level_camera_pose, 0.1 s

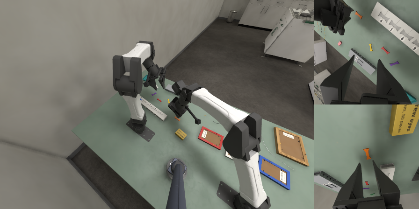R 146 585 350, -18 96 19, -67 3 -74, 30. L 15 472 485, 51 86 -10, -80 51 31, 58. Camera 637, 0 80 60, 100 0 0
R537646338482596519433503426030 L504618371551586490420551531058

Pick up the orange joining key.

R535650338483597518433502426030
